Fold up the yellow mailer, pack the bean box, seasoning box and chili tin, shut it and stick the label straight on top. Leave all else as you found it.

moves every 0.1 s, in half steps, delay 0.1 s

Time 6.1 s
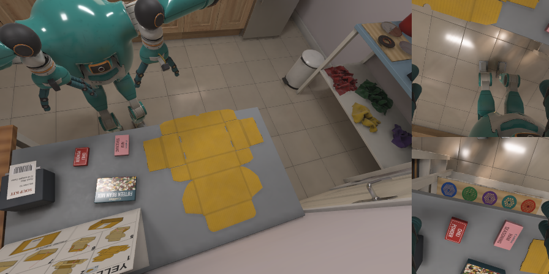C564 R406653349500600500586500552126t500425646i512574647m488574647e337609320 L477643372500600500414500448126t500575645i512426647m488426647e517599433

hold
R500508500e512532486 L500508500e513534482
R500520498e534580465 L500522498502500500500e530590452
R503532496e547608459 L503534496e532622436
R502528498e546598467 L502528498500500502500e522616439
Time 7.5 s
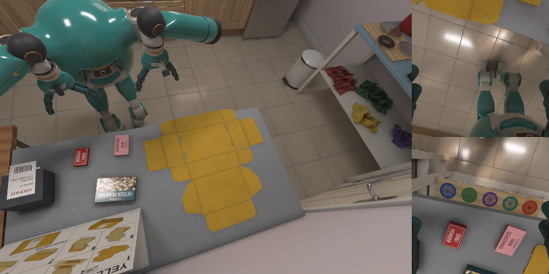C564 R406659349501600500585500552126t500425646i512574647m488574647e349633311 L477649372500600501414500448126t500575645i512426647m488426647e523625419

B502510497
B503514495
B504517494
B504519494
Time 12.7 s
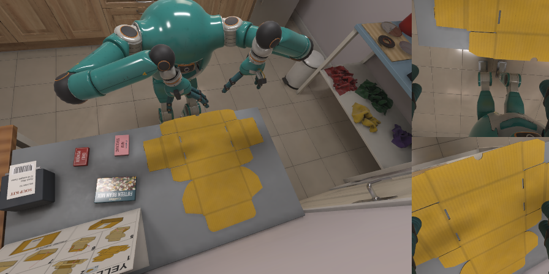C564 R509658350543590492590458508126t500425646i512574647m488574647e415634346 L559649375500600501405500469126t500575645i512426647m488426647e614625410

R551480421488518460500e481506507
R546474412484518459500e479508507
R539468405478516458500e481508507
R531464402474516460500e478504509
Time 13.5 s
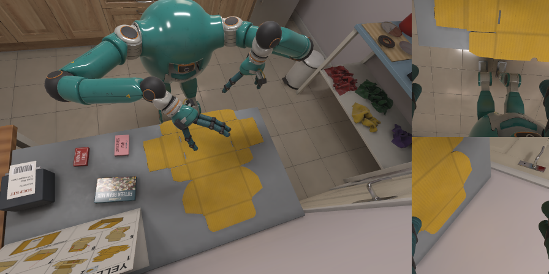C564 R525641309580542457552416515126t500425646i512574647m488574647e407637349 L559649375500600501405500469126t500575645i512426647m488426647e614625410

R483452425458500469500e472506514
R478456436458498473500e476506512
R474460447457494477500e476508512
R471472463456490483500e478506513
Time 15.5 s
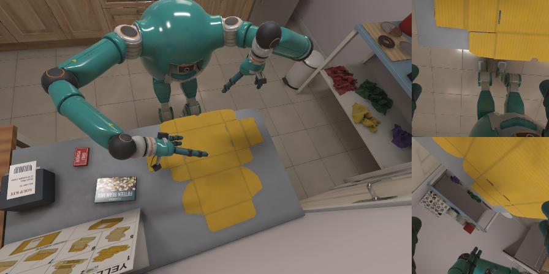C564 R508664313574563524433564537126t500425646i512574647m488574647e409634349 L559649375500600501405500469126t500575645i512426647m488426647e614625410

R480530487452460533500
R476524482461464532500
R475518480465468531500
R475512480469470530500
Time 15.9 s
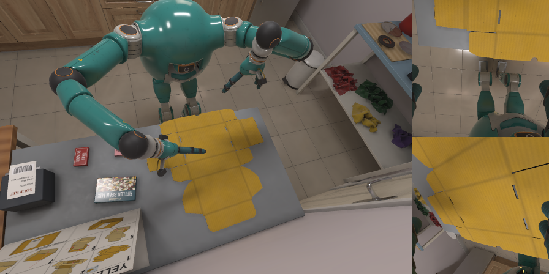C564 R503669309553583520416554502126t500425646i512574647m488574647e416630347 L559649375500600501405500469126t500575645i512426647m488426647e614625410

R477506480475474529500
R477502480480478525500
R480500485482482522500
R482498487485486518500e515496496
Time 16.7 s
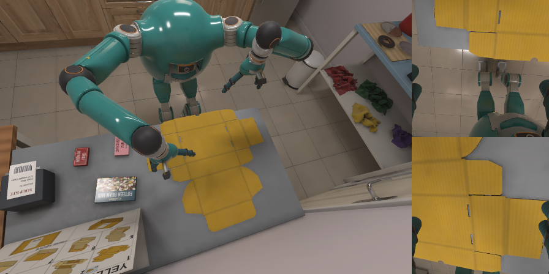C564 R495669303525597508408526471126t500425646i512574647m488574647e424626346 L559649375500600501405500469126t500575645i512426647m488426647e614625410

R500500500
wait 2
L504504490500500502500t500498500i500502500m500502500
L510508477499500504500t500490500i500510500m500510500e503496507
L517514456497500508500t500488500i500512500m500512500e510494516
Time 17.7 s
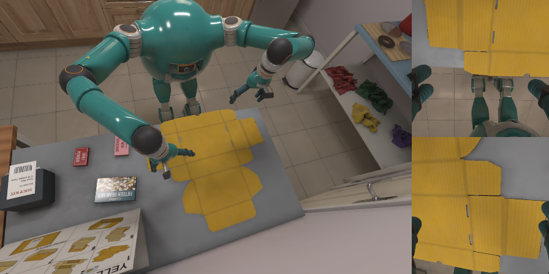C564 R495669303525597508408526471126t500425646i512574647m488574647e424626346 L565654359489599497405489470100t500560646i512443647m488443647e616625413

L533530416494500515500t500494500i500511500m500511500
L533532418494500515500t500493500i500511500m500511500
L532536422494500511500t500492500i500511500m500511500
L529542432497500508500t500492500i500511500m500511500
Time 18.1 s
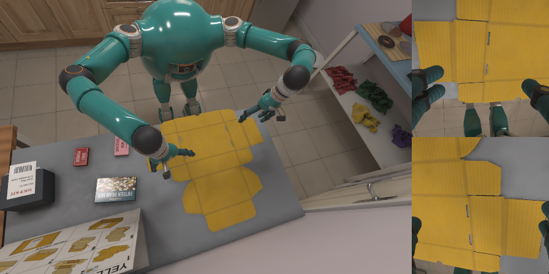C564 R495669303525597508408526471126t500425646i512574647m488574647e424626346 L574662339477597493407476471077t500551646i512458647m488458647e614631407

L525542441497500504500t500491500i500512500m500512500
L519532458t500491500i500512500m500512500
L510520475t500491500i500512500m500512500
L504510488t500490500i500506500m500506500
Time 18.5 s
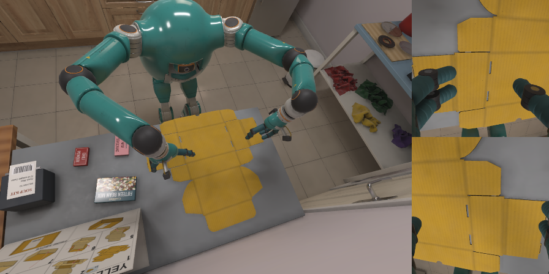C564 R495669302525597508408526471126t500425646i512574647m488574647e424626346 L578668330475597493408474471056t500542646i512469647m488469647e611635402

Lt500488500i500506500m500506500
Lt500488500
Lt500496499i500504499m500504499
Lt500486496i500512497m500512497
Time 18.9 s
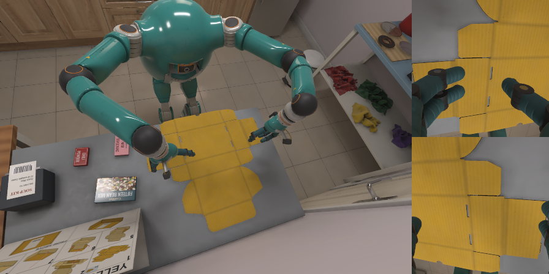C564 R495669303525597508408526471126t500425646i512574647m488574647e424626346 L578669329475597492408474471035t500529646i512477647m488477647e611635402

Rt500504500i500496500m500496500 Lt500495499i500503499m500503499
R500504498500500502500t500512500i500488500m500488500 L500506498t500487497i500508498m500508498
R501512496t500512500 L500512498500500498500t500502501i500494501m500494501
R503520496499500504500t500510499i500489499m500489499 L501520496501500496500
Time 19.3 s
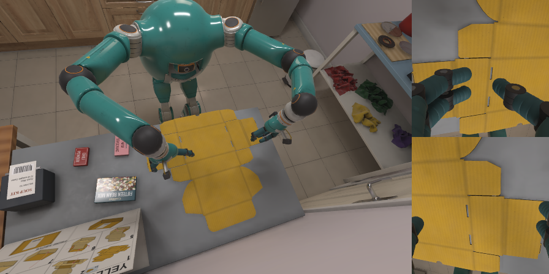C564 R495670302524597508408525471111t500435646i512563647m488563647e424626345 L579671329476597492408475471018t500519643i512483645m488483645e611635402

R503526494499500504500t500507500i500489500m500489500 L501526494501500496500
R503530492499500504500t500506500i500489500m500489500 L503530492503500496500t500503501i500497501m500497501
R503532492497500506500t500505500i500488500m500488500 L503530492503498494500t500501501
R503530494497500506500t500506500i500489500m500489500 L501530492501498494500
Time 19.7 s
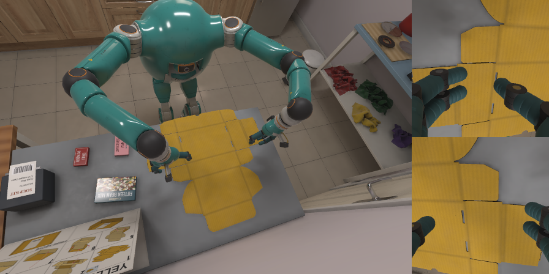C564 R496676301521597507407522471093t500442646i512552647m488552647e426628344 L579676328479598494407478470030t500524645i512477646m488477646e610638401

R503530494499500504500t500507500i500488500m500488500 L501530494501500496500
R503530492499500504500t500508500i500488500m500488500 L503530494501500496500
R503530492497500506500t500509500i500488500m500488500 L503530492501500494500
R503530494497500506500t500509500i500488500m500488500 L501532494501500494500
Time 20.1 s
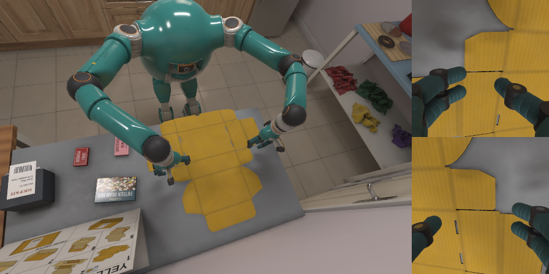C564 R496684299517598505406518470067t500452646i512537647m488537647e428631343 L580684326483598495406482470030t500524646i512477647m488477647e610640399

R503530494499500506500t500509500i500488500m500488500 L501530494501500496500
R503530492499500504500t500509500i500490500m500490500 L501530494503500496500
R503530492497500504500t500511500i500494500m500494500 L501530492503500494500
R503528494497500504500t500512500i500496500m500496500 L501528494
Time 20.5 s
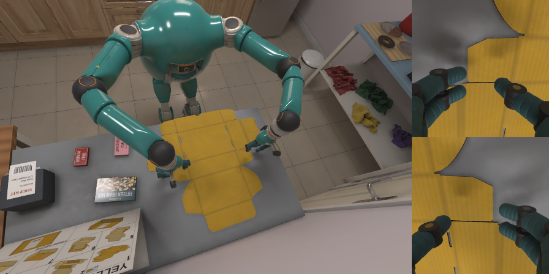C564 R497689298514599505406515470047t500462646i512525647m488525647e431634342 L580690325486599496406486470030t500524646i512477647m488477647e608643397

R501524496499500504500t500512500i500498500m500498500 L503524496501500496500
R500518498t500504499i500496499m500496499 L502520498
R500514498t500513496i500489497m500489497 L500516498
R500514500t500504499i500498499m500498499 L500512500
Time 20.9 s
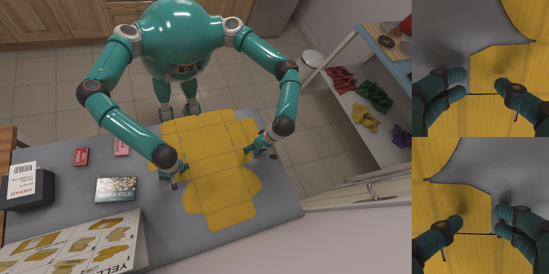C564 R497695297512599504405512470028t500474645i512520646m488520646e432636342 L580695324488599497406488470030t500524646i512477647m488477647e608645397

R500512500t500511497i500495498m500495498 L500512500
R500508500t500497502i500506502m500506502 L500510500
R500510500i500508503m500508503 L500508500
Ri500509503m500509503
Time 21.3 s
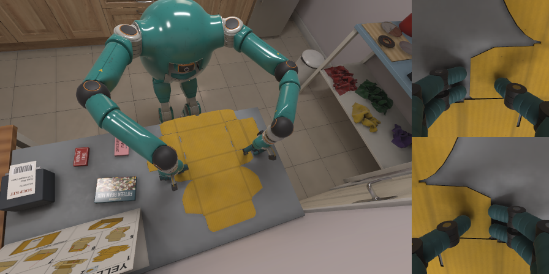C564 R497696297512599504405512470020t500480644i512517645m488517645e432636342 L580696324489599496405488470030t500524646i512477646m488477646e608645397

Ri500510503m500509503
Ri500510503m500510503
Ri500510503m500510503
R498512500i500511503m500511503 L496508497
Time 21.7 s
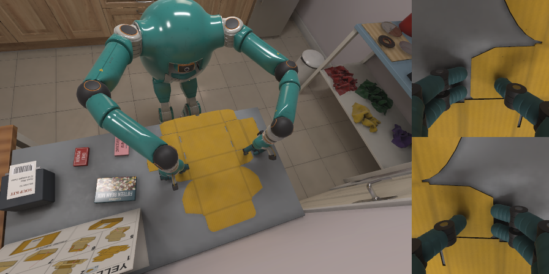C564 R498695297512599503406513470026t500476646i512520646m488520646e432636342 L581696324489599496405488470029t500524646i512478646m488478646e608645397

R504508501499500504500i500511503m500511503 L490506496500500500500i500498501m500498501
R512506504i500511503m500511503 L483506493500500498500
R512506504i500510502m500510502 L481506493e491492495
R510508502 L484506496e491494491
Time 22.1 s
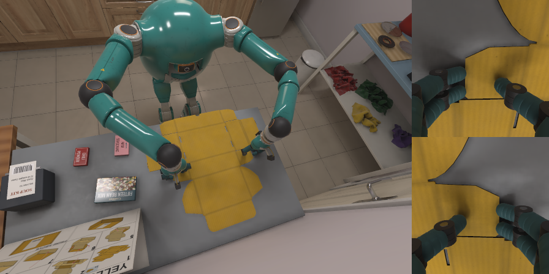C564 R500695298510599503405511470034t500476646i512527648m488527648e434635341 L578696323491599496405490469031t500524646i512476647m488476647e606644396

R508508501i500504501m500504501 L488506496
R506508501i500501501m500501501 L490506496i500502500m500502500
Ri500499500m500499500 Lm500503500
R502508500502500500500i500496500m500496500 Li500504499m500505499
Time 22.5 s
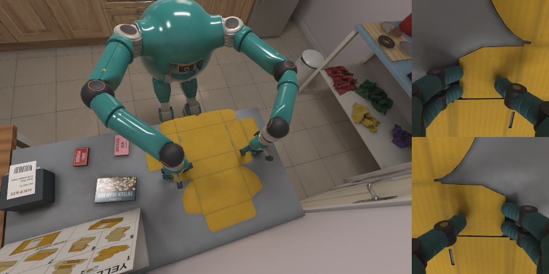C564 R501694298510600503405510470037t500476646i512530648m488530648e435635341 L577696323491600497405490469034t500524646i512473648m488473647e606644395

R504504501500500502500i500495500m500495500 L492502499502500498500i500505499
R506498501499500504500i500494500m500494500 L492496499503500496500i500506499m500506499
R506494501499500504500i500493499m500493499 L492494497501502496500i500506499m500506499
R504494503499500506500i500492498m500492498 L492492497501502494500m500507499
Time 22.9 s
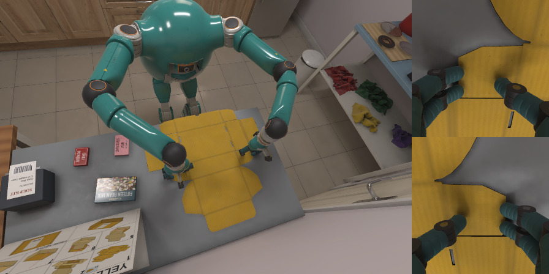C564 R501694298506600502405506470035t500476646i512529648m488529648e437635341 L577695323495600498405494470032t500524646i512475647m488475647e604643394

R508490503497500508500i500491498m500491498 L490490498503500492500i500506498
R510488504496498510500i500491498m500491498 L490488498504500490500i500507498m500507499
R512484504499498506500i500490497m500490497 L488484496m500508498
R514480504500500502500i500489497m500489497 L486478496500500498500i500508498
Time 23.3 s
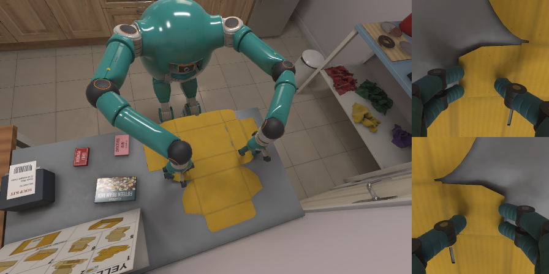C564 R501691298499600500405499470034t500476646i512527648m488527648e440633342 L576692323501600500405501469033t500524646i512475647m488474648e601641392

R517476505500500502500i500489497 L483476495500500498500m500509498
R521476507499498504500i500488497m500488497e526482504 L481478495501502496500i500509497m500510497
R517486507499498504500m500488496e519484505 L483486495501502496500
R510496504500500498500i500487496m500487496 L490496498500500502500i500510497
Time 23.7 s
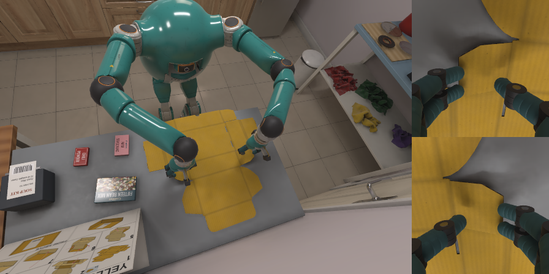C564 R503687299496600498405495470033t500476646i512526647m488526647e444629342 L575688322505600501405505469032t500524646i512475647m488475647e598638390

R494500499504500488500i500487496m500487496 L506498503496500512500m500510497
R481498495507498479500 L519494507495502519500m500510497
R471508493509500471500i500490497m500490497 L525492508495500521500
R463520490509500465500i500502501m500502501 L525494508495500519500i500499501m500499501
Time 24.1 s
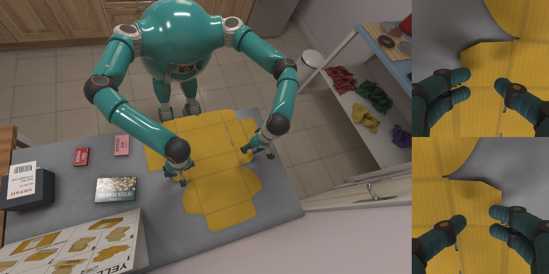C564 R499688297513599504406513470021t500476646i512514643m488514643e435631342 L579687323492600498405491469023t500524646i512484644m488484644e604640394

R469528491512500463500i500507503m500507503 L510488504495500517500i500495502m500494502
R479528493512500463500i500508503m500508503 L490482496496500516500i500494502m500493502
R486522496512500463500 L458492485496500514500
R492516497511500465500 L425508476496500512500
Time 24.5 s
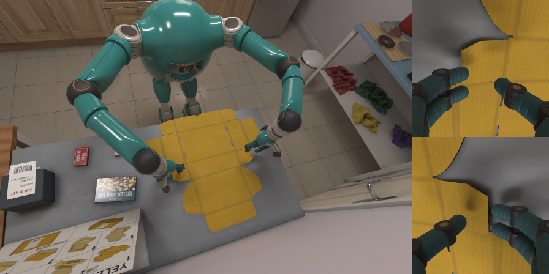C564 R495693296539591513413541472028t500476646i512522647m488522647e421639343 L573685321480598494407480470029t500524646i512478647m488478646e606641396

R496510497505502479500 L411528474496500510500
Ri500501500m500501500 L417538475496500510500i500499500
L446540484
Ri500502500m500502500 L475536492
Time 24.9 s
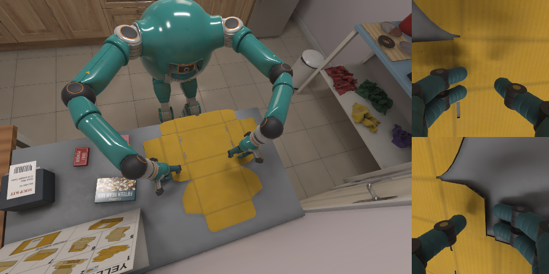C564 R495694296545588514416547473029t500476646i512522646m488522646e418642344 L558693317476597492408474471030t500524646i512477647m488477646e599645390

L490528496
L498520500
Ri500502501m500502501 L500512500
hold
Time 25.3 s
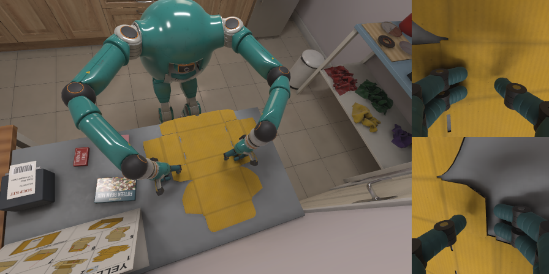C564 R495694296545588513416547473029t500476646i512523646m488523646e418642344 L557695316476597492408474471029t500524646i512479646m488479646e599647390

Ri500502501m500502501 Li500498501m500498501
hold
Lm500497502
R504504501 Li500497502
R510504504
R514504504 Li500497502m500497502
R514504502 Lm500497502
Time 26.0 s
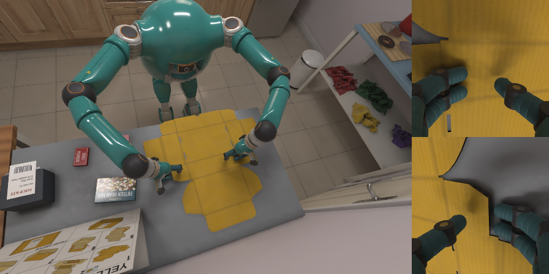C564 R497693297544589513416546473029t500476646i512523647m488523647e419642343 L557695316476597492408475471029t500524646i512478647m488478646e599647390

R510498502 Li500496501m500496502
R506492501i500502501m500502501
R508488501m500501500
R510482502502500498500 Li500496501
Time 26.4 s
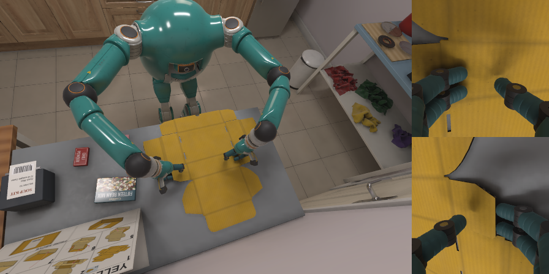C564 R498691297544589514416546473033t500476646i512526648m488526647e420641343 L557695316476597492408475471029t500524646i512478647m488478647e599647390

R512476502 Li500496501m500496501
R516470502501498496500i500497499m500497499
R520468503501498492500 Li500495501m500495501
R523468506504500490500i500496499m500496500
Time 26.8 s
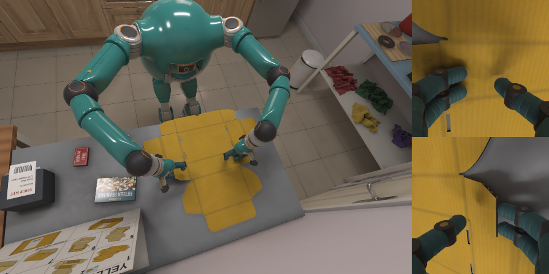C564 R501685298548587515418550473032t500476646i512525647m488525647e421640343 L557695316476597492408474471030t500524646i512477646m488477646e599647390

R529470507i500496499m500496500
R537476508500500500500
R545486511497500508500m500497499e535480495 Lm500496502
R552498514496500512500e545476495
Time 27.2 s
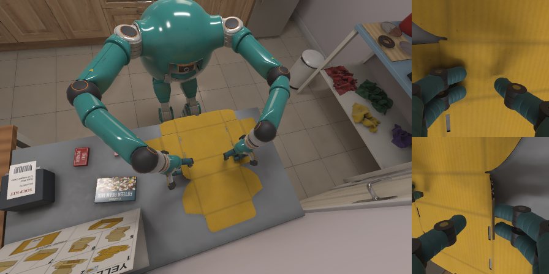C564 R508681300547587515417549473029t500476646i512523646m488523647e426637342 L557695316476597492408474471030t500524646i512477646m488477646e599647390

R556502515e541492494
R552508514500500500500e529504496
R547514513504500490500 Lm500495502
R541522512505500483500m500501500
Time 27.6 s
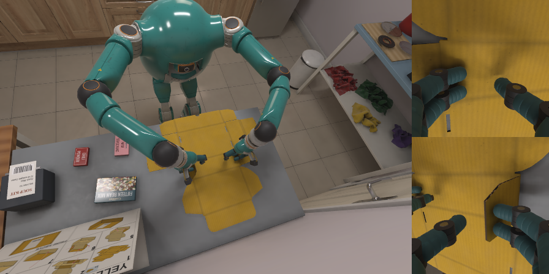C564 R521683305548586516418551474029t500476646i512522646m488522646e433637341 L557695316476597492408474471030t500524646i512477646m488477646e599647390

R533528509508500477500i500501500
R525532506508500473500
R518532503508502473500 Lm500495502
R510528502508502477500 L502510502
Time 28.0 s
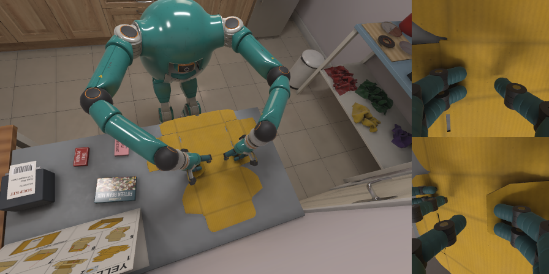C564 R526689306563575520429567478029t500476646i512523646m488522646e430646341 L557695316476597492408474471030t500524646i512477646m488477646e599647390

R504524501504500484500 L510492504499500504500i500496502
R502520500501500492500 L523476506498500510500
Ri500502501m500502501 L552468514496500514500i500500501m500498500
Ri500504502 L581476523496500516500i500503499m500503499
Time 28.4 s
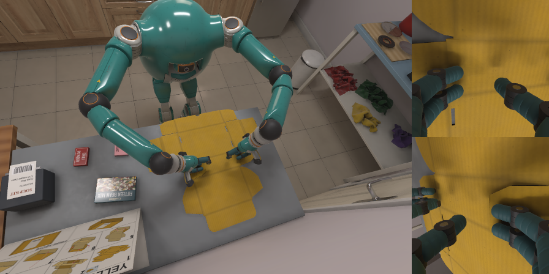C564 R526691306568571521433571478026t500476646i512519645m488519645e428650341 L562691318470595490409469471034t500524646i512473648m488473648e604646393

Ri500505502m500505502 L597490527495500517500
Ri500506502m500506502 L593502529495500517500m500503499
L568512521496500516500
Ri500507502m500507502 L539522510496500514500
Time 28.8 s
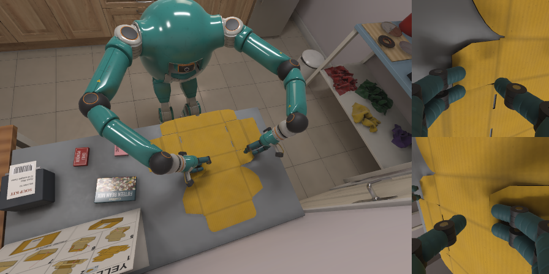C564 R526690306568571521433571478027t500476646i512520646m488520646e428650341 L581690324459590487414456473031t500524646i512476647m488476647e616649405

L516528502499500508500
Ri500508503m500508503 L506526499
Ri500508503 L500516498500500500500
Ri500509503m500508503
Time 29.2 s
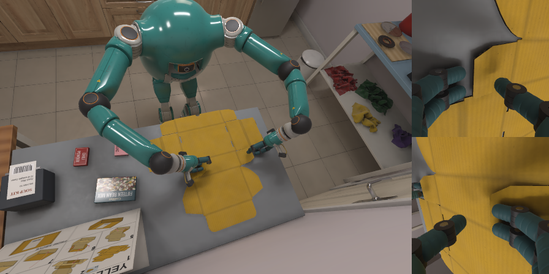C564 R527690306568571521433571478028t500476646i512521646m488521646e428649341 L583695325455588486416453473030t500524646i512477647m488477647e617652406

Rm500508502
Ri500509502m500509502
hold
L496502497
Ri500509502m500509502 L490504496
Ri500510502 L488504496
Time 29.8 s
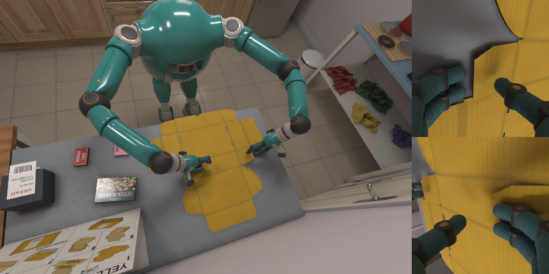C564 R527690306568571521433571478028t500476646i512522647m488522647e428649341 L582695324456588486416453473030t500524646i512477647m488477647e617652406

Rm500510502 L488502496i500499500
L490498496
L495492495
R500516500i500510501 L495486495
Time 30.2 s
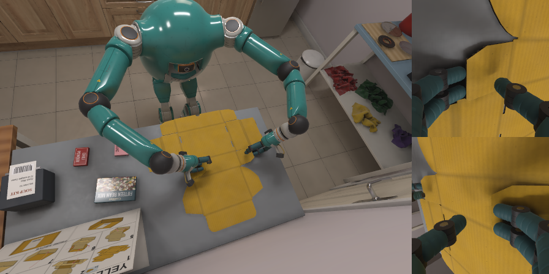C564 R527690306568571521433571478029t500476646i512522647m488522647e428649341 L580693324456589486416454473031t500524646i512476647m488476647e616652405

Rm500510501 L492482497e498484498
L488476496500500502500i500501500
Ri500510502 L487470494499500506500
L481468493499500508500i500502499m500503499
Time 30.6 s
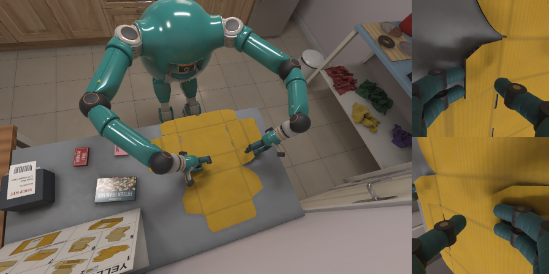C564 R527690306568571521433571478029t500476646i512522646m488522646e428650341 L578689323454588486417452473032t500524646i512475647m488475647e615649404

Ri500510502m500510502 L477468490497500508500i500503499
L471470489
Rm500511503 L465476489
Ri500511503 L456488485503500494500i500502500m500502500
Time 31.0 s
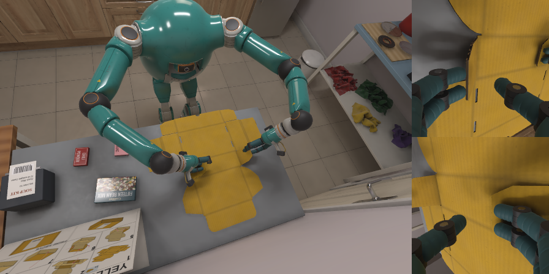C564 R527690306568570521433571478029t500476646i512523646m488523646e428650341 L571682321452586484418449474030t500524646i512477646m488477646e613647402

L448500482504500488500
L444502481
L446506482500500500500
L454514483498500510500
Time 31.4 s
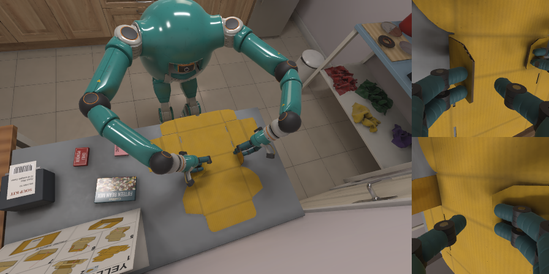C564 R527690306568570521433571478030t500476646i512523647m488523647e428650341 L561682318455588486416453473029t500524646i512478646m488478646e607646396

L462522486496500516500
L469528489492500523500i500499500
L475532490491500529500
Ri500510502 L485532494492498527500m500500501
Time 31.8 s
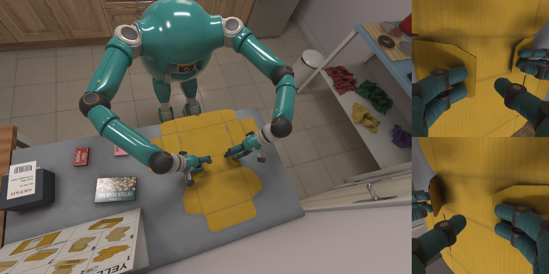C564 R527690306568570521433571478030t500476646i512523647m488523647e428650341 L553687315442579482425439476029t500524646i512478646m488478646e607654396

L491530495492498523500
L496526497496500516500m500499500
R498516500 L498518498
R500506500501498504500 L500500498m500498500
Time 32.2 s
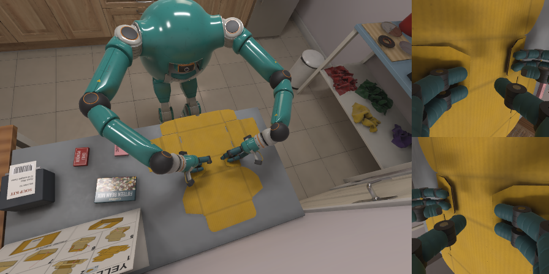C564 R527690306568570521433571478030t500476646i512523647m488523647e428649341 L551692315433571478432430478028t500524646i512479646m488480646e609660398

R500492500501498506500 L500484498501500496500m500497501
R494474497498500514500 L506466501504500486500i500498501
R486458496492500523500i500505501m500505501 L514454504508500477500m500498500
R477450492489500529500i500495499m500495499 L525450508509500471500m500498500
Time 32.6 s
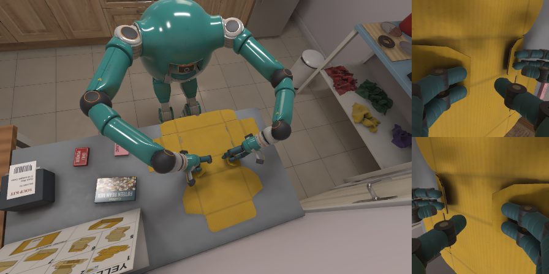C564 R525683305558579518424561475039t500476646i512532649m488532649e431644341 L554684315442580481424439476030t500524646i512477647m488477647e608653397

R463454488491500533500i500492498m500492498 L535456511509500469500m500499500
R450466484491500533500i500492498m500492498 L548466514511500467500
R446478485491500531500 L554478518511500469500m500501500
R454490499495500521500e491468509 L538492526505500479500
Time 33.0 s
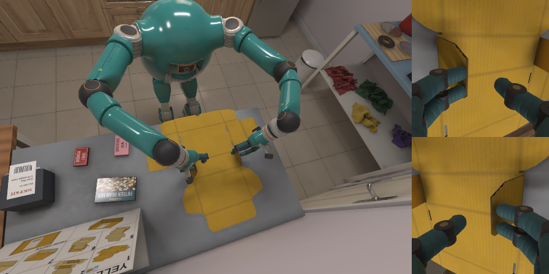C564 R514677302538592512413540472031t500476646i512524647m488524647e434634342 L564678319462592487413460471030t500524646i512477647m488477647e606643396

R465502519496500512500 L519504535504500488500
R457508540496500510500 L515510557504500490500
R443512554496500512500 L517512575504502488500e549492552
R442516564496498514500 L513516585504502486500e546488554
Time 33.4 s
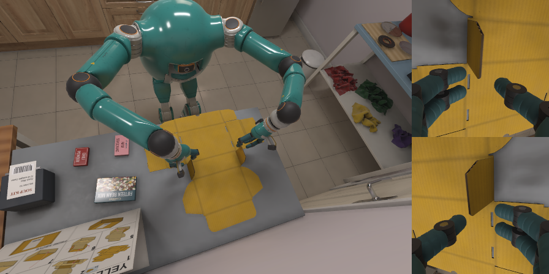C564 R504679310532594509410533471030t500476646i512524647m488524647e423630345 L568680331469594489410467471030t500524646i512477647m488477647e614641404

R447520571498498514500 L505520588504500488500
R450524573498500512500 L499524587506500489500
R454526574498500512500 L497526587506500489500
R456526576498500512500 L497526587506500489500
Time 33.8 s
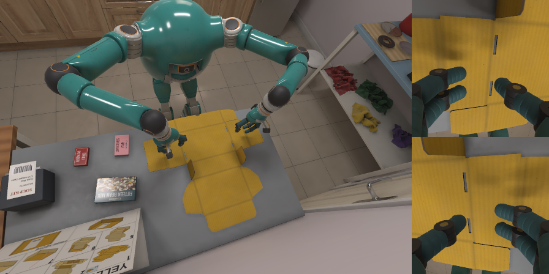C564 R493684326523597507407524470030t500476646i512524647m488524647e410628350 L568685350478597492408476470030t500524646i512477647m488477647e622640415

R458526576498500512500e460488524 L495526586506500489500
R460528575498500512500 L491528584504500488500
R467530570498500512500 L488532577504500490500
R478532553499500508500 L489534557505500493500
